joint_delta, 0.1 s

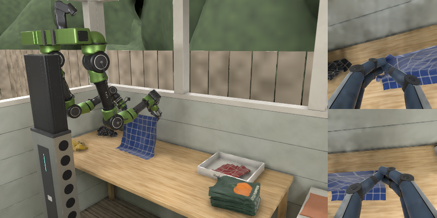R joints 11 7 107 46 -90 76, 608 -232 1098, 55 0 -83, 0 -100 0, 0, tips 0 -5 146, 12 1 147, -12 3 148. L joints -10 8 103 33 -87 75, 605 78 1072, 56 1 -83, -28 -94 -19, 0, tips 0 7 145, 12 -1 145, -12 -3 147. Torso joints 806. Base. Camera -909 -1473 1659, 76 60 -25, 61 -79 -2

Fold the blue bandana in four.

R493538387500559449500t500510495i500492497m500490495 L506542381508562451500t500493497i500504498m500508496 B500500500
